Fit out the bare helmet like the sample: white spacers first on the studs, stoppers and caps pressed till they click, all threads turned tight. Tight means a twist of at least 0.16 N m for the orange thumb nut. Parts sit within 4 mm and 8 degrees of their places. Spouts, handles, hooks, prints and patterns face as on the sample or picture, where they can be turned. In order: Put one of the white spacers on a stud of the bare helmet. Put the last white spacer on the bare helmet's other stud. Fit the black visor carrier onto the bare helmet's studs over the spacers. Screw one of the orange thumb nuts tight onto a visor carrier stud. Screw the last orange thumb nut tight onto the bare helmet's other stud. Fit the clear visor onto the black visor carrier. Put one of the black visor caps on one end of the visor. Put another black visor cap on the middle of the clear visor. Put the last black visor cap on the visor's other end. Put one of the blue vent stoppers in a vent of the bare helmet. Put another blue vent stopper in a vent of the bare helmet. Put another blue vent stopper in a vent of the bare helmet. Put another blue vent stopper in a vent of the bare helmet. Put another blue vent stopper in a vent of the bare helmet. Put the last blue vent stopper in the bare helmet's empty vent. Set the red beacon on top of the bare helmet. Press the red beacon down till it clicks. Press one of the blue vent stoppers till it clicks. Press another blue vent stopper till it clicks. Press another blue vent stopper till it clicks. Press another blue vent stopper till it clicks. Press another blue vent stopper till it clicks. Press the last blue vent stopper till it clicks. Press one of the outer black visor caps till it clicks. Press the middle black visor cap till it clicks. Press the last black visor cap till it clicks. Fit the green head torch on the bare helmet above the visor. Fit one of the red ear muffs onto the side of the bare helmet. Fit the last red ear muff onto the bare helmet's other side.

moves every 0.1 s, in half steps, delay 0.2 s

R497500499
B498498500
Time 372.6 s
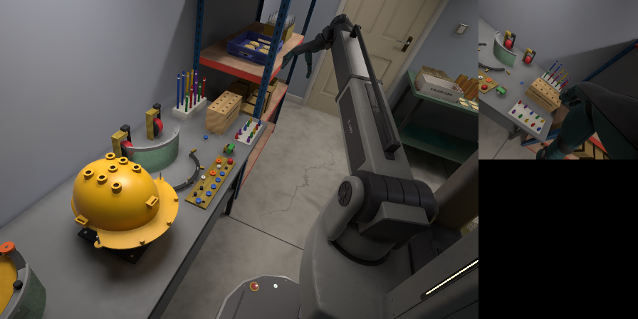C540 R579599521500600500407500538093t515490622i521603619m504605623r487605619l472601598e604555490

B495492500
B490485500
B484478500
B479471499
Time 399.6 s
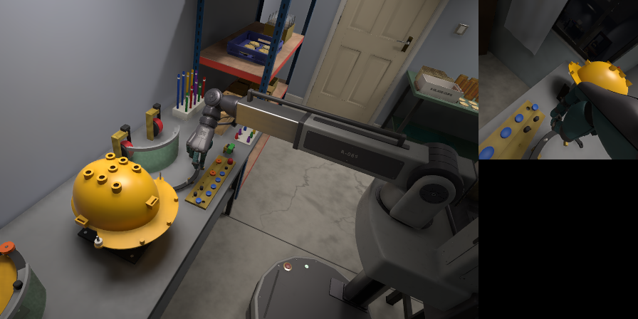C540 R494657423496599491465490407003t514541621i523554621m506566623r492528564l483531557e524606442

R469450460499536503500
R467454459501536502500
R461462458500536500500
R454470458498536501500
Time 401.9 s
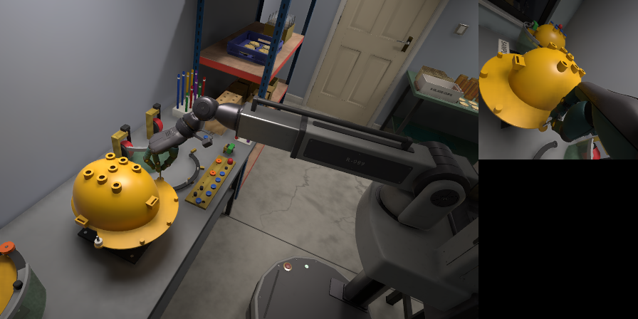C540 R467644397490599496409490461003t514541621i523554621m506566623r492528564l483531557e519596408

R505478555t500499500i500501500m500501500r499500500l499500500
R505470571r499500500l501500500
R506468578t501500500i500501501m501501500r500500499l501500500
R506470573t501499500m500501500
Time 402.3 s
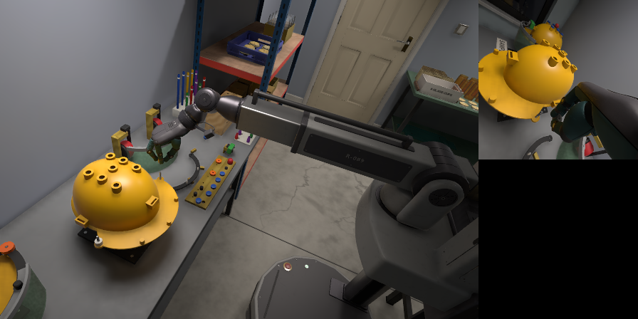C540 R467639408490599496409490461007t514539621i523555621m506568623r491528565l482531557e519592417

R503478556t501495500i500506501m500505500r500500501l500500501
R502484538t500489501i501514502m500509500r500501505l500500505
R500492519t500490501i500517502m500507500r500501506l500500509
Ri500514500l500501510
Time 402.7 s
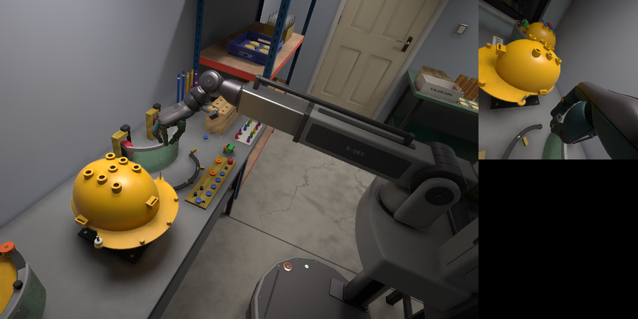C540 R468634420490599496409489461017t514535621i523561623m506574623r492528566l482531558e520588427

Rt501497500i500507499r500502507l500501505
Rt501498500i500500499r499502506l500502504
Ri500496500m500499500r499501503l500501502
Rt500499500i500495500m500498500r500501503l500501504
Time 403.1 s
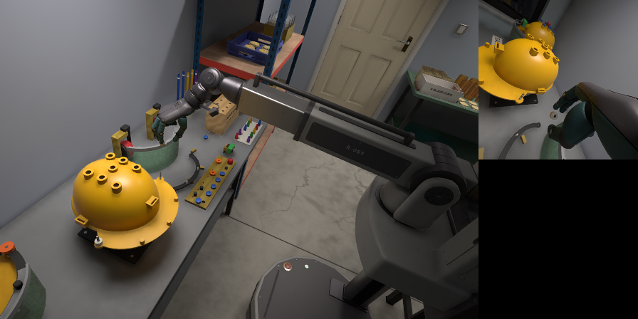C540 R468634421490599496409490461032t515528622i523573623m506577623r492531575l482532566e520588428

Rm500497500
Rm500497500
Rm500497500
Rm500497500
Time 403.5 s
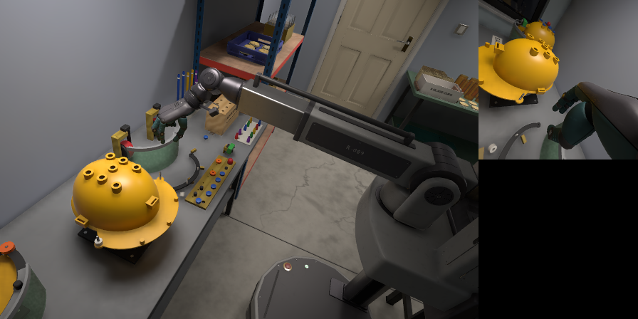C540 R468634421490599496409490461029t515527622i523569623m506574623r492531578l482533570e520588428

Rm500497500
Rm500497500
R501500502m500497500
hold
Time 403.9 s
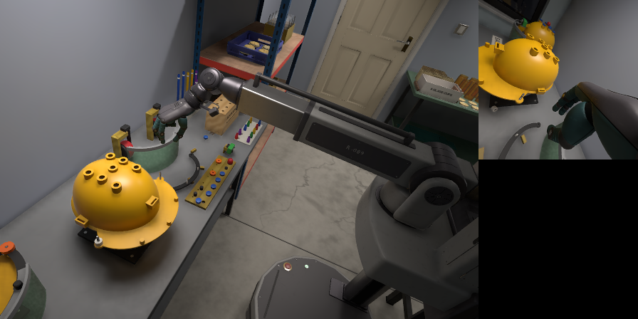C540 R468634421490599496409490461027t515527622i523568623m506571623r492532578l482533570e520588428

hold
hold
hold
Rt500498501i500502501m500499500
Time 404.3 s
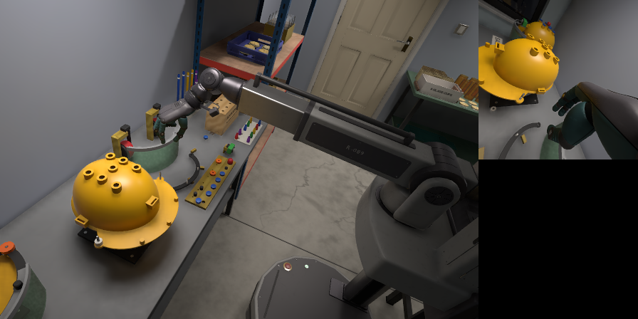C540 R468634421490599496409490461026t515527622i523568623m506568623r492532578l482533570e520588428

Rt500490502i499512501m499491495
Rt500477502i497524499m499481486
Rt500469500i496529496m500477477
Rt500473498i495523495m501480475
Ri495512496m501487479
hold
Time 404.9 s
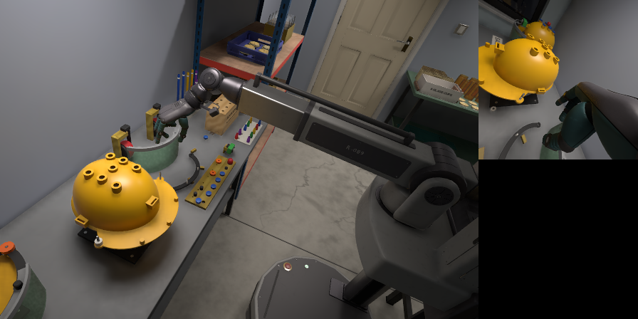C540 R468634421490599496409490461055t515501624i520596621m505546605r492532578l482533570e520588428

Rm500497493
hold
R501506502499504498500t500504500i499497501
R503516498496508498500t500507500i499494502
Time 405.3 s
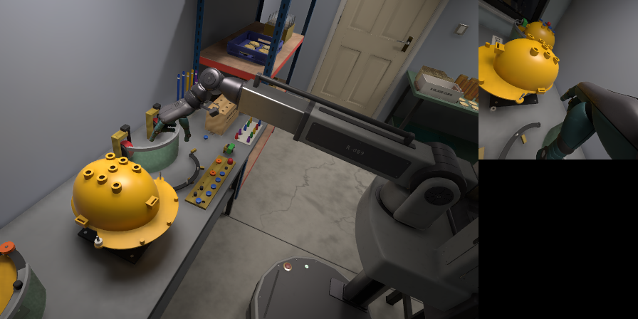C540 R468634421490599496409490461064t515490622i516603618m506537588r492532578l482533570e520588428

R509532495491512496500t500510500i499491503
R514546492485518495500t500511500i500493502
R517554490483522494500t500511500i500493502
R520560486483526494500t500511500i500493502
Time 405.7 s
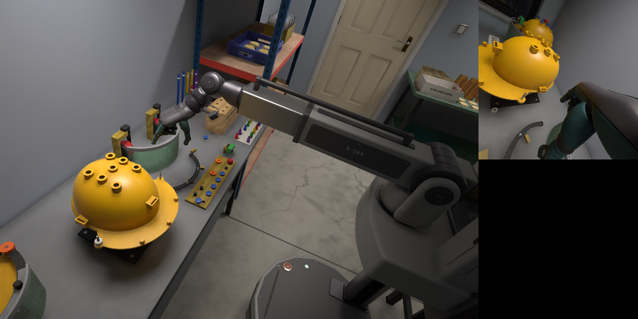C540 R470639420492599492406490468052t515499622i515596621m506537587r492532578l482533570e522594427

R521564481481528495500t500510500i500491502
R522564478479526496500t500507500i500490501
R522562475479526496500t500505500i500489501
R522562471480528498500t500504500i500489500
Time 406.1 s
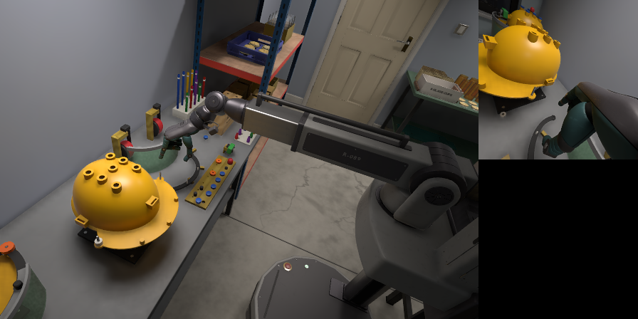C540 R474652415494597479401491489034t515512622i515586623m506537587r492532578l482533570e528606423

R520560467479528501500t500504500i500490500
R517560462479528501500t500505500
R514562461481528500500t500506500i500494500
R511562463480528502500t500507500
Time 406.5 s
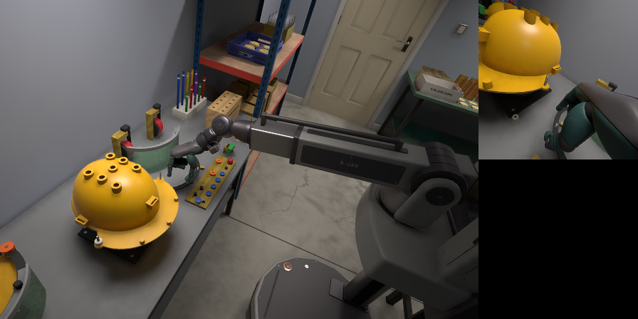C540 R479666408488593465401492511022t515517622i515573623m506537587r492532578l482533570e535619416

R508560467481526504500t500507500
R507558473483522503500t501509497i501487498m500499498r500499498l501499499
R504546479488518503500t500501500i500499500m501500500r499500500l501500501
R502532485492512502500t500502500i500499500
